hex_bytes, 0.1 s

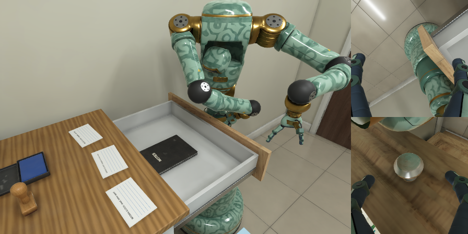R 177 539 783, -75 62 23, 41 72 -56, 71, tips 0 -41 96, 0 41 97. L 340 426 521, 0 100 0, -99 0 15, 83, tips 0 50 96, 0 -49 97. Camera 590, -1 53 85, 100 2 0

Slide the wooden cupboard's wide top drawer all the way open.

7F28027207E188180F282800800800800800800800800800800800800000800800800800800800
